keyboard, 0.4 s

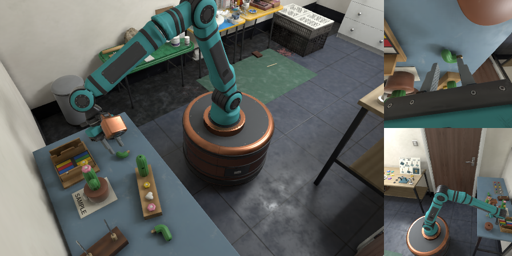R -297 786 643, 41 87 -28, 58 -1 82, 37. Base. Camera 836, 0 72 69, 100 0 0

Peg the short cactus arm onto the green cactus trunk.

> f24 s1
